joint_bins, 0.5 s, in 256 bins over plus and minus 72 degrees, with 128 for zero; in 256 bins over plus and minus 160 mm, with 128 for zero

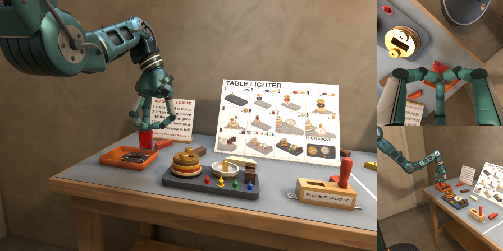R joints -8 29 80 -32 -101 -108, 544 25 140, -4 14 -99, -29 95 14, 16, tips 0 -14 135, 13 8 137, -16 9 137. Torso joints 833. Base. Camera 26 -308 300, 90 38 -24, 39 -92 4

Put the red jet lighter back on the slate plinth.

137 134 122 127 127 130 1 128 128 128 127 129 128 128 128 128 128 128 128 128
